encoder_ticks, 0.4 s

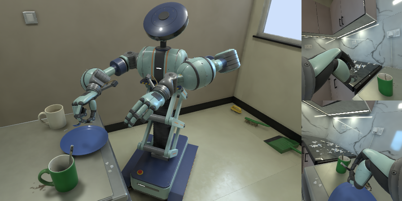R joints 80 20 -58 81 26 -70 68, 757 -63 130, 47 25 -84, 88 -22 43, 0, tips 18 36 106, 19 53 108, 7 45 64, -10 43 57. L joints 122 33 -121 81 39 -28 115, 783 148 210, 61 -43 -67, -79 -27 -55, 27, tips 15 -26 124, 23 -67 125, 6 -68 125, -10 -40 66. Torso joints 217. Camera 1265 417 586, -81 -33 -48, -38 93 0
2960,2274,1393,2975,2348,1247,2823,0,18,36,106,19,53,108,7,45,64,-10,43,57,3439,2420,668,2968,2488,1727,3357,27,15,-26,124,23,-67,125,6,-68,125,-10,-40,66,217

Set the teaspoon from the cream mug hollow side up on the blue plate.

3017,2257,1368,2879,2506,1219,2596,0,18,39,104,20,50,106,7,45,64,-10,43,57,3438,2421,668,2969,2487,1727,3357,27,15,-25,124,23,-68,125,6,-68,125,-10,-40,66,217
